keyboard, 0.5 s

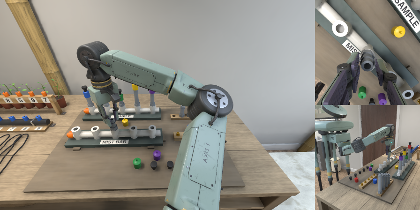R -187 348 399, 0 100 0, 68 0 73, 29. Base. Head 0 35. Camera 489, 0 58 82, 100 0 0

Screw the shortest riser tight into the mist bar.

> q1 x20
